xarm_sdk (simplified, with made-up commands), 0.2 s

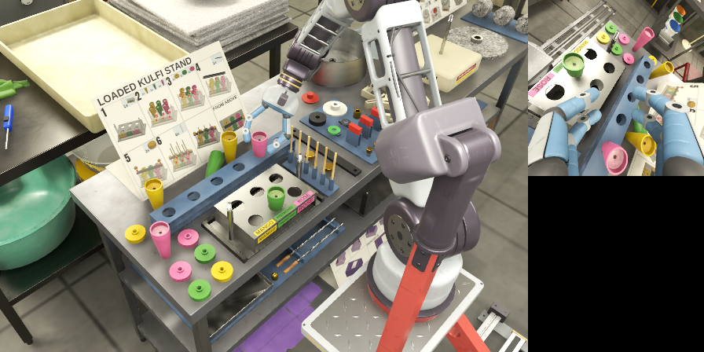R 720 -51 180, -3 65 -76, 79 48 38, 47, tips 19 -31 147, 18 31 147, -18 31 147, -18 -31 147. Camera 36 609 992, 51 -50 -70, -70 -72 0
arm.set_servo_cartesian([720.2, -50.8, 180.1, 153.3, -32.0, 136.2])
arm.set_gripper_position(314)
arm.move_thumb(18.5, -31.1, 147.1)
arm.move_index(18.4, 31.4, 147.1)
arm.move_middle(-18.4, 30.9, 146.7)
arm.move_ring(-18.4, -31.1, 147.1)

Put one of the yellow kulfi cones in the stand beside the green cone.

arm.set_servo_cartesian([749.4, -54.2, 176.7, 156.5, -24.7, 144.2])
arm.set_gripper_position(311)
arm.move_thumb(18.5, -31.1, 147.2)
arm.move_index(18.4, 31.2, 146.6)
arm.move_middle(-18.4, 30.4, 146.4)
arm.move_ring(-18.4, -30.9, 146.6)
